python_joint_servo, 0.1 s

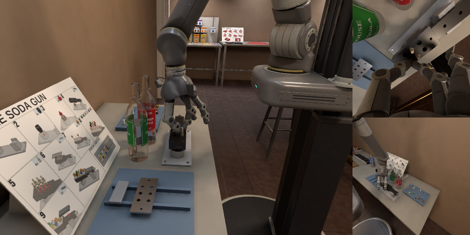R joints -45 27 -23 128 11 40 123, 401 168 119, -11 -2 -99, -60 -80 8, 2, tips 0 -14 175, 30 94 176, 0 12 178, -30 95 176. Torso joints 762. Base. Camera 298 879 451, 15 -91 -39, -98 -17 2
arm.servo_j([-0.790, 0.477, -0.393, 2.242, 0.192, 0.694, 2.146])
arm.gripper.move(0.002)
arm.move_thumb(0.000, -0.014, 0.175)
arm.move_index(0.030, 0.094, 0.176)
arm.move_middle(0.000, 0.012, 0.178)
arm.move_ring(-0.030, 0.095, 0.176)
torso.move(0.762)
base.move(0.000, 0.000, 0.000)

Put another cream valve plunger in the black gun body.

arm.servo_j([-0.783, 0.493, -0.384, 2.244, 0.209, 0.675, 2.141])
arm.gripper.move(0.000)
arm.move_thumb(0.000, -0.003, 0.171)
arm.move_index(0.030, 0.095, 0.176)
arm.move_middle(0.000, -0.005, 0.170)
arm.move_ring(-0.030, 0.094, 0.177)
